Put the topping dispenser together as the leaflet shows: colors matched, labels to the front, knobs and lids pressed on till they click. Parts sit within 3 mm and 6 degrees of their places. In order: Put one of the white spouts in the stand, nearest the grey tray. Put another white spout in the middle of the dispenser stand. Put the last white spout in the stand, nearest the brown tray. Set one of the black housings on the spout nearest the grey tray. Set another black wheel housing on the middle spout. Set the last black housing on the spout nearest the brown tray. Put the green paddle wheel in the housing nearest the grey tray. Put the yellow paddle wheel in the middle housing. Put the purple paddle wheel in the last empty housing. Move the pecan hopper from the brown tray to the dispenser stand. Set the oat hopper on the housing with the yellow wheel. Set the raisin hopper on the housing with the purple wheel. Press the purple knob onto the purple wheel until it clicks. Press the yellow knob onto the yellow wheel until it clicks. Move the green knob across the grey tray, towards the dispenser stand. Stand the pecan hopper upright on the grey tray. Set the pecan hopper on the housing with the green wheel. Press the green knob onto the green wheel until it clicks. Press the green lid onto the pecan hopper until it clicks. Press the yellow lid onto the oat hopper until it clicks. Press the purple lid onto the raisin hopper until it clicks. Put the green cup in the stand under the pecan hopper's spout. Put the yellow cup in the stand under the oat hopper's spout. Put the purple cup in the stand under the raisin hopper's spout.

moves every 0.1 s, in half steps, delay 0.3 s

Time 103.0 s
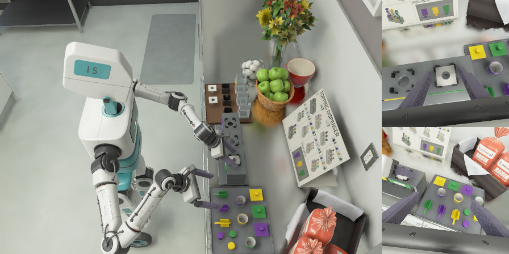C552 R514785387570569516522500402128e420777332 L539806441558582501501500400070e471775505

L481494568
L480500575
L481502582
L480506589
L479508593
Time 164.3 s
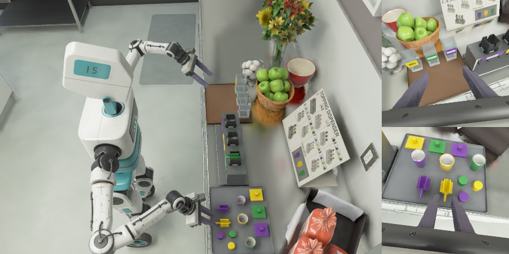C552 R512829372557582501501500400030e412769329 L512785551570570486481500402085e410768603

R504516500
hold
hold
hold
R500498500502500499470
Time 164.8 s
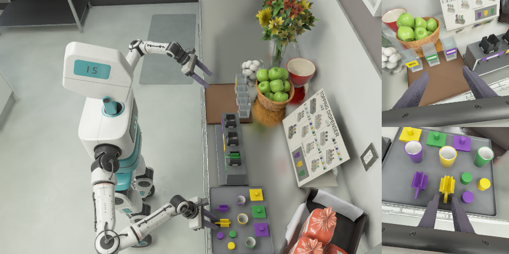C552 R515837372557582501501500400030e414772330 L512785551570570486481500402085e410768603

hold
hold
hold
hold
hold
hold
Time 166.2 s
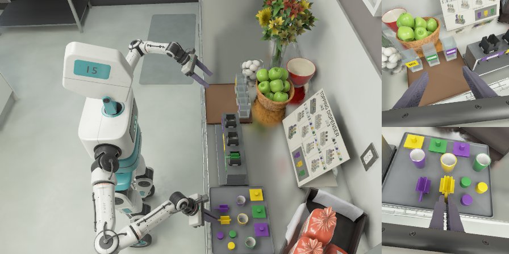C552 R516826376557582501501501400006e418772331 L512785551570570486481500402085e410768603

R514438591e594514547
R516442592e597504556
R515444594
R514448597
R514452597
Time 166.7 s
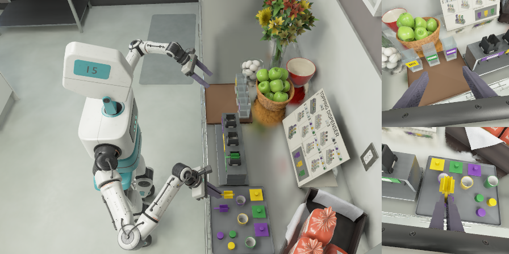C552 R519806399557582501501500400006e442776342 L512785551570570486481500402085e410768603

R515458599
R513464604e567462582
R513474609e556452582 Le498498501
R515484608e547452582
R515498608e537460584
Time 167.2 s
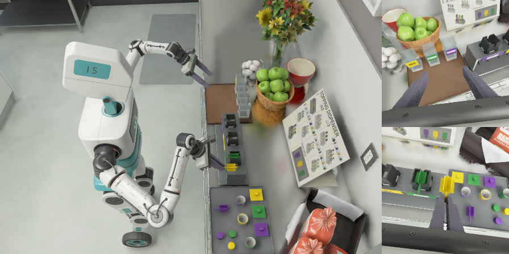C552 R523793426557582501501500400006e465770364 L512785551570570486481500402085e410768603

R513512609e532480587 Le498500501
R514520606
R512524598
R508522569
R504516538
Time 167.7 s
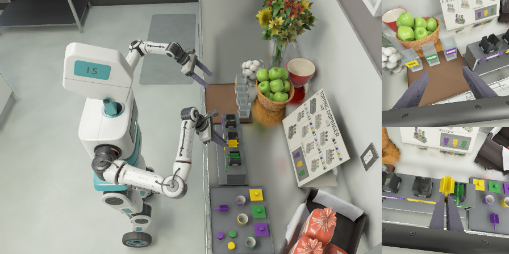C552 R527792456557582501501500400006e475762389 L512785551570570486481500402085e410767603

R502510514
R501504502500498500500
hold
hold
hold
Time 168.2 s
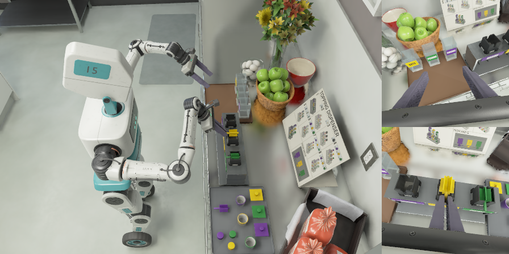C552 R529796469557582501501500400006e477763398 L512785551570570486481500402085e410767603

R500502500
R499504498
R499506498
R500510500
R500512500
R500510500
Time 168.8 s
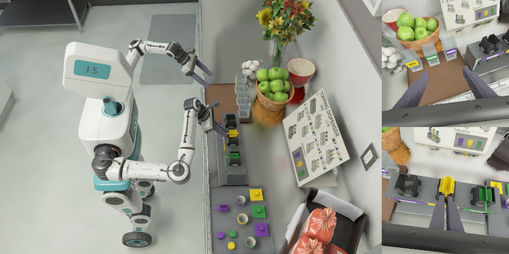C552 R529797469557582501502500400006e477763397 L512785551570570486481500402085e410767603

R500510500
R500512500
R500512500
R500512500
R500512500
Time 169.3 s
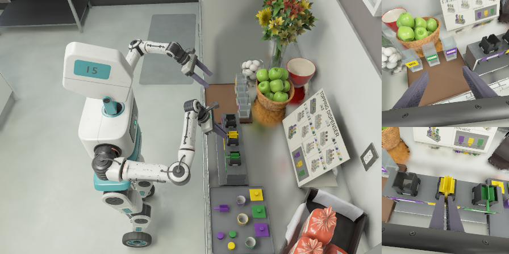C552 R529800469557582501502500400006e477765397 L512785551570570486481500402085e410767603

R500512500
R500510500
R500510500
R500510500
R500508500
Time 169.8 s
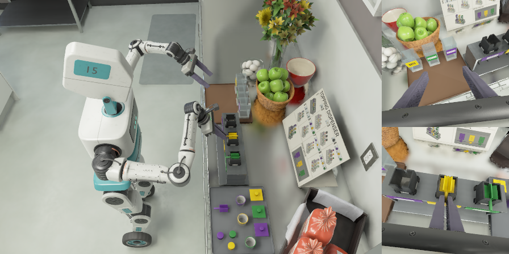C552 R529803469557582501502500400006e477767397 L512785551570570486481500402085e410767603

hold
hold
R500502500500500500524
hold
hold
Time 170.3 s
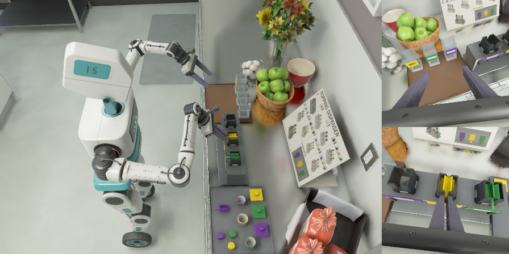C552 R529805469558582501502500400006e477768396 L512785551570570486481500402085e410767603

hold
hold
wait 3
R489486501
R478474499e500482496
R470472488
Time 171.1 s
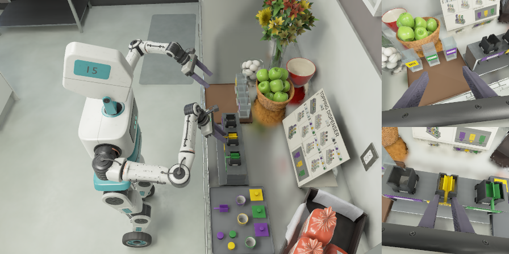C552 R529805469558582501502500400030e477768396 L512785551570570486481500402085e410767603

R467482467500502500500
R469494444
R474508426
R477518412
R479526402e463518401
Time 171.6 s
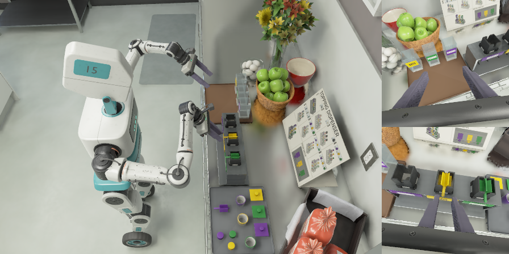C552 R522800464558581501502500400030e475766389 L512785551570570486481500402085e410767603

R482532396e452516397
R482536396
R485536397
R488534398
R489536395499502503500
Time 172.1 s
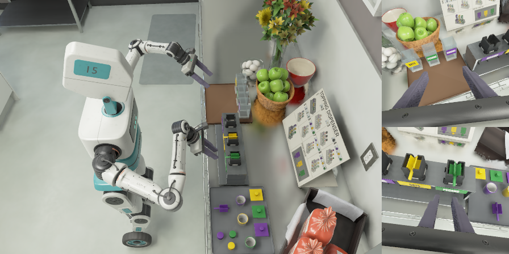C552 R516806438558581501502501400030e464772363 L512785551570570486481500402085e410768603

R489538397e407502420
R490538399e404492430
R490538403
R491534414
R492528426
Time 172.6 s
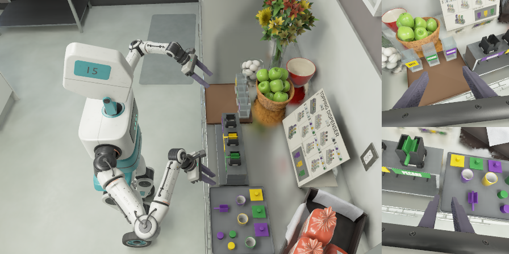C552 R512816410557582501501501400030e440773340 L512785551570570486481500402085e410767603

R496520449
R498512472
R499506489
hold
hold
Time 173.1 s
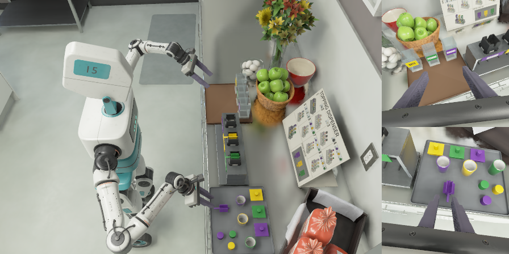C552 R510824390557582501501500400030e423771332 L512785551570570486481500402085e410767603

hold
R504510500
R509524500
R513542499
R517554499499500498500
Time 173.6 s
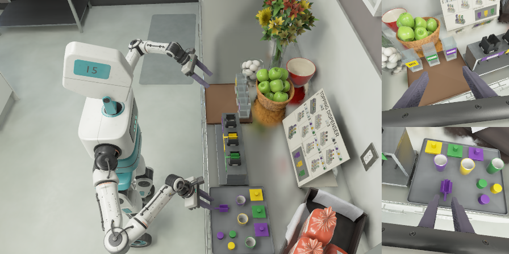C552 R511825390557582501501500400030e423771332 L512785551570570486481500402085e410767603

R513546500
R509530500
R504514500
hold
hold
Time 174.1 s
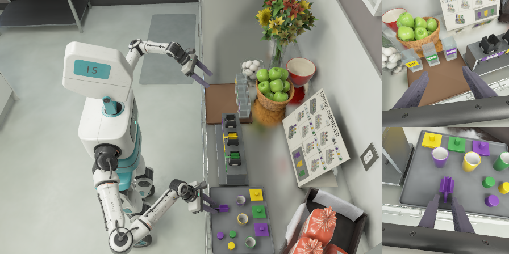C552 R514836389558582500501500400030e425775333 L512785551570570486481500402085e410767603

R500500500500500500470
hold
hold
hold
hold
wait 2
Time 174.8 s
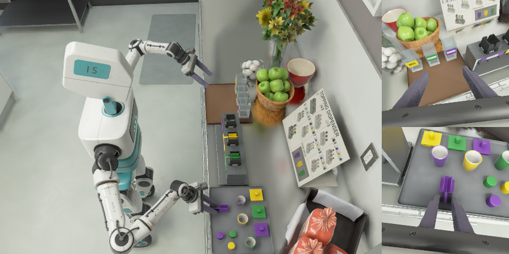C552 R514837389558582500501500400007e425775333 L512785551570570486481500402085e410767603

hold
R498484505
R496466515
R490454540
R483446568e550498521
R478444585
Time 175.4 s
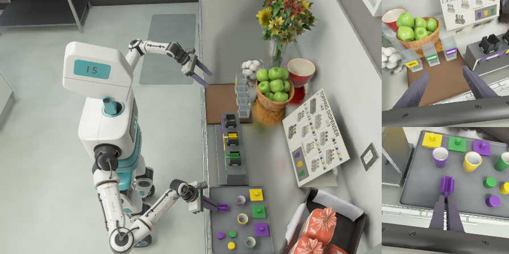C552 R514833391558582500501500400006e426775334 L512785551570570486481500402085e410767603

R477446592
R478448596
R481448597
R483450596
R486452597e584480582
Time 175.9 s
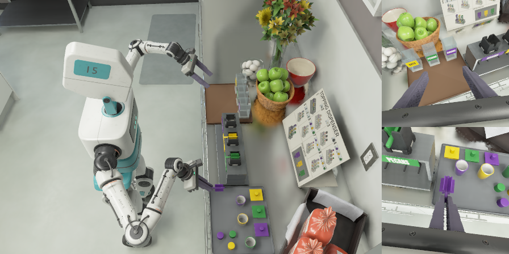C552 R508818414558582500501500400006e445775344 L512785551570570486481500402085e410767603

R494452600500498500500e579468593
R501452601e568444594
R509454600e552420588 Le498498501
R519454597e538412586
R528456597e529432590
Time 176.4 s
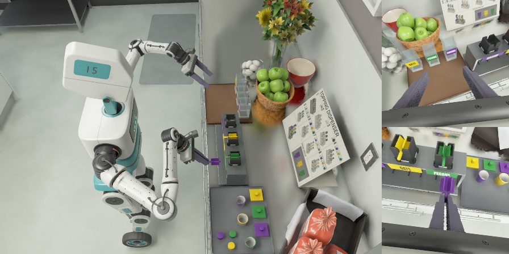C552 R506805441558582500501499400006e467768368 L512785551570570486481500402085e410767603

R535458599
R539466599
R542474600
R546486600
R548498599
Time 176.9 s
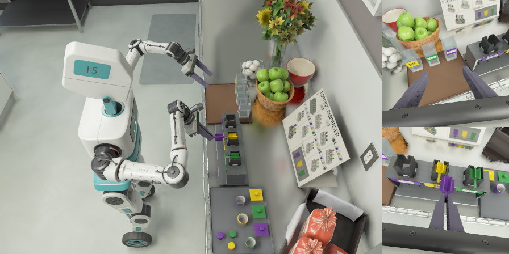C552 R513793468557582500501499400006e475752394 L512785551570570486481500402085e410767603

R548512594e493498589
R545520583
R533520557
R521516530
R509510509502498499500
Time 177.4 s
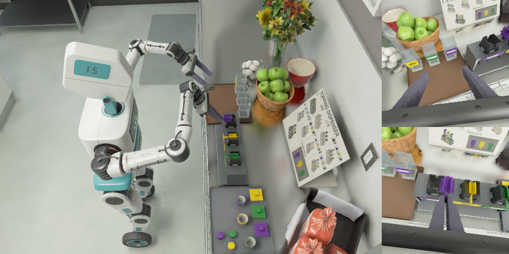C552 R526794494557582500501499400006e475750421 L512785551570570486481500402085e410767603

R503504501
hold
hold
R502502499
R502506499
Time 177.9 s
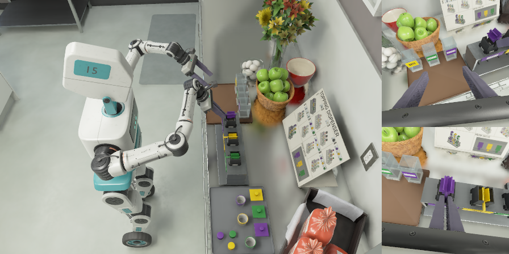C552 R528796498558582501502500400006e474752424 L512785551570570486481500402085e410767603

R502510499
R502510499
R502510499
R500512500
R500512500
R500512500
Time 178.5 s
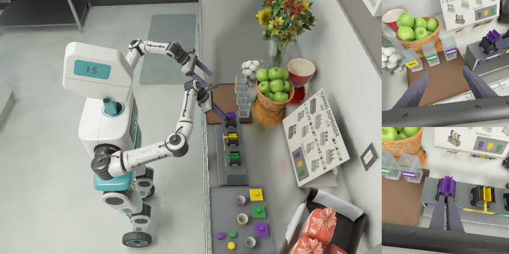C552 R529798498557582501502500400006e474753424 L512785551570570486481500402085e410767603

R500510500
R500510500
R500510500
R500512500
R500512500
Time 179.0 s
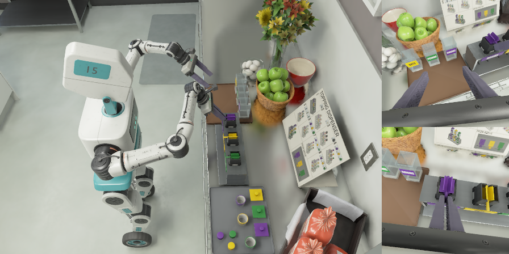C552 R528801498557582501502500400006e475755424 L512785551570570486481500402085e410767603

R500512500
R500512500
R500510500
R500506500
hold
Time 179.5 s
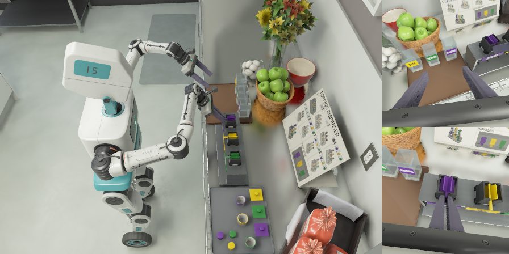C552 R529804498557582501502500400006e475757424 L512785551570570486481500402085e410767603

hold
R500504500500500500524
hold
hold
hold
hold
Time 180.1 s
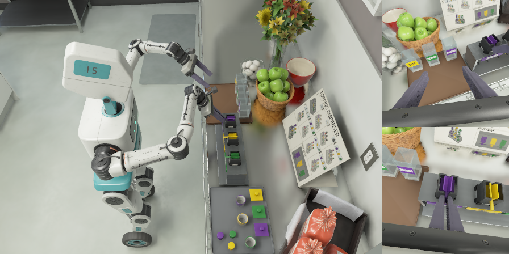C552 R529805498558581501502500400006e475757424 L512785551570570486481500402085e410767603

hold
hold
hold
hold
R491484500500500500511 L510510502501498502500
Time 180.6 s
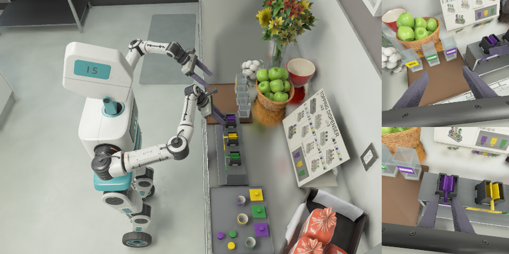C552 R529806498558582501502500400030e475757424 L512785551570570486481500402085e410767603

R482468495 L524522504502496504500
R478460477501498497500 L542538509500492504500
R476460454500496496500e507476444 L557552513501490506500
R479462431500494496500e508478421 L569562516501488506500
R481470412501496497500e504486405 L576568517501488506500
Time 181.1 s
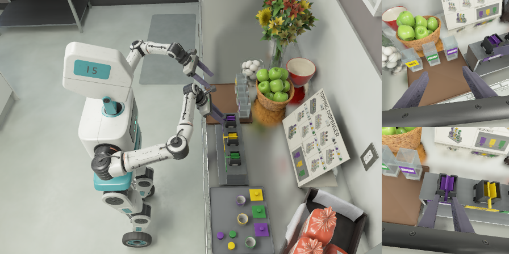C552 R526801497558581501502500400030e475755421 L516788552569571488483500401085e415770602

R485476401501496497500 L579570518501488506500
R486482394498494496500 L576570517501488506500
R489486391498496496500 L569562516503488505500
R491488390501496497500 L560552514503490505500
R491490390501496497500e461506383 L543534511502492504500
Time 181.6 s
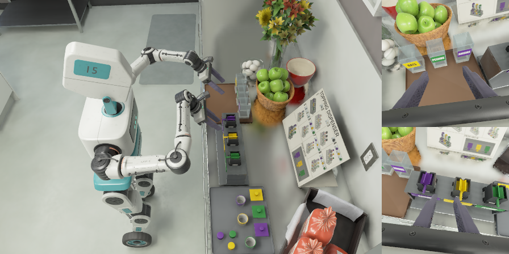C552 R521792475562578505507501400041e475752394 L536806557565576495494499400085e431779594

R491492390498496496500e452506388 L525520506502494504500
R491492390498496496500e441508393 L511508504
R492494389498496496500
R493494391500496496500
R494494392501496497500
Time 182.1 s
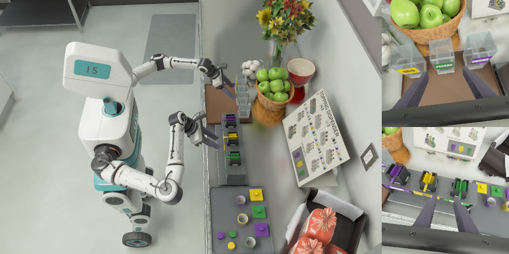C552 R518789445565576509512501401041e464754363 L548817559561579501501500400085e440783588

R493494391499496498500
R493494391498494496500
R494494392500494496500
R495494394500496496500
R495494403500496496500
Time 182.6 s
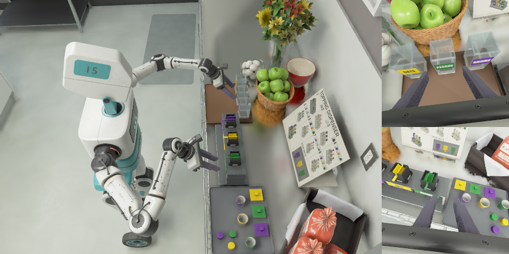C552 R516787414567573512517500401041e438760339 L548817560561579501501500400085e440783588

R495494418500496496500 L500500500
R498498444
R499498470499498498500
R500500487
hold
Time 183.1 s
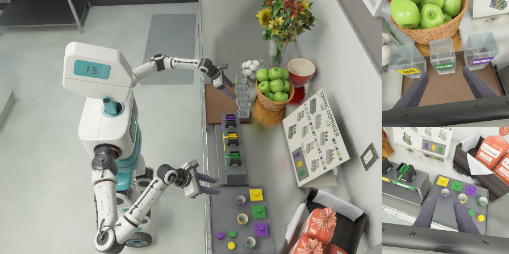C552 R514785389570570515521500402041e415762330 L548817559561579501501500400085e440783588

hold
hold
L513508500
L531516501
L555530501
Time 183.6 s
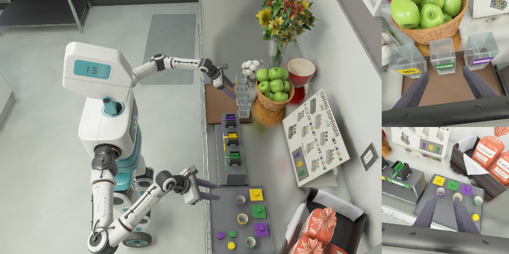C552 R514785386570570516522500403041e413762329 L548817559561579501501500400085e440783588

L569538501
L560532501499498498500
L540520501
L521508501
hold
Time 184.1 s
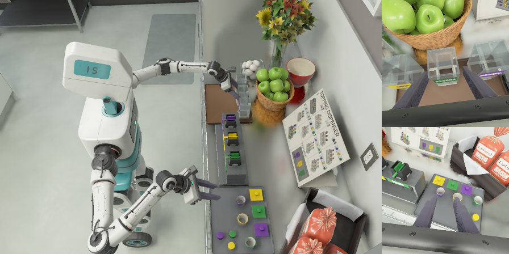C552 R515785386570570516522500402041e413762329 L561825560561579501502500400085e449785579

hold
hold
L498500501500500500470
hold
L500500500
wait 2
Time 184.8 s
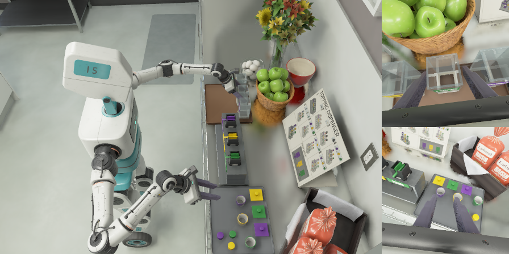C552 R514785386570570516522500402041e413762329 L564826560562579501502500400085e451786578

hold
L500500500
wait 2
L497484499
L488466499
L463446497
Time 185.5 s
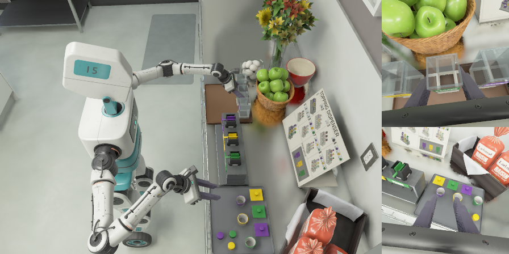C552 R514785386570570516522500402041e413762329 L564826560562579501502500400058e451786578

L438436489
L425430477
L426428464
L435428446e492472515
L448430431
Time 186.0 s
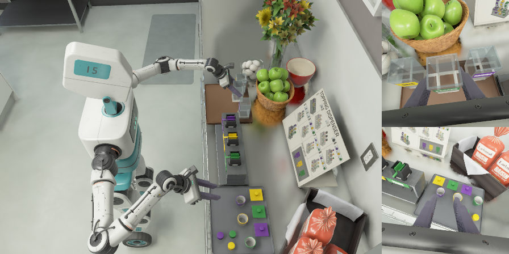C552 R514785386570570516522500403041e413762329 L552811557562578501502500400058e445782585

L465434419
L478438411
L488440404
L494444401
L497450400
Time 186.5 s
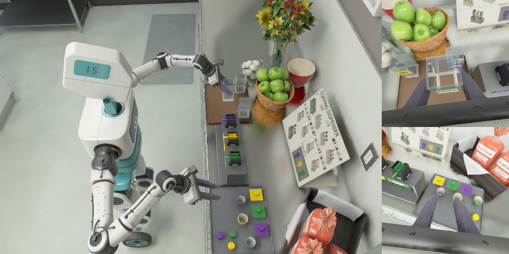C552 R514785386570570516522500402041e413762329 L540793538562579501502500400058e449776582

L499456399
L502466395e547466430
L503474393
L502484391
L503492388
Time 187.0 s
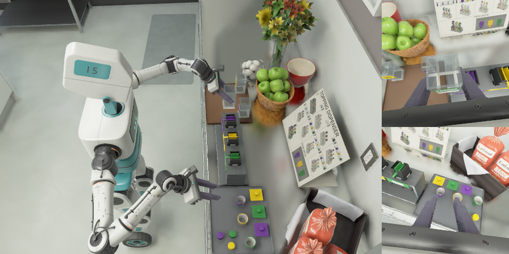C552 R514785386570570516522500402041e413762329 L539780510562579501502500400058e465767564

L504498390
L504504390
L504506390
L504508390
L503510388e502480409
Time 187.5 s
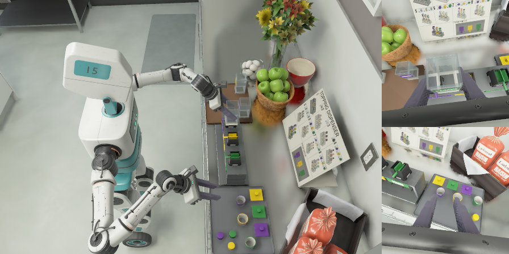C552 R514785386570570516522500402041e413762329 L540779480561579501502500400058e473762539

L504514390
L503518397
L503522406
L503518435
L502512466
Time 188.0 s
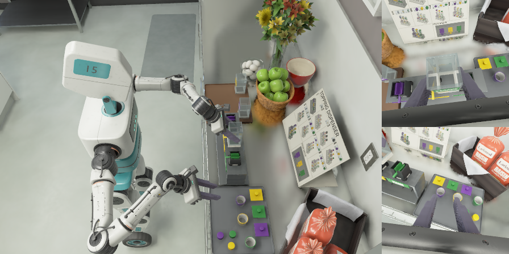C552 R514785386570570516522500402041e413761329 L541782450561579502503500400058e473758513

L501506488
hold
hold
hold
L500500500
